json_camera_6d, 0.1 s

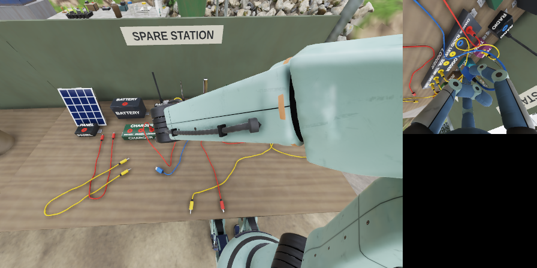R -67 -58 538, 0 -14 99, -18 -97 -13, 21, tips 0 29 102, 14 -1 144, -13 0 144. Base. Head -3 54. Camera 581, 0 -58 -81
{"arm": {"position": [-0.067, -0.058, 0.538], "rotation": [-0.984, 0.179, 0.021, -0.180, -0.974, -0.135], "gripper": 0.021, "thumb": [0.000, 0.029, 0.102], "index": [0.014, -0.001, 0.144], "middle": [-0.013, 0.000, 0.144]}, "base": [0.000, 0.000, 0.000], "head": [-0.050, 0.949]}

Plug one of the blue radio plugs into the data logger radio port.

{"arm": {"position": [-0.076, -0.070, 0.587], "rotation": [-0.999, 0.052, -0.015, -0.049, -0.983, -0.177], "gripper": 0.006, "thumb": [0.000, 0.028, 0.101], "index": [-0.007, -0.003, 0.133], "middle": [0.008, -0.002, 0.133]}, "base": [0.000, 0.000, 0.000], "head": [-0.052, 0.947]}
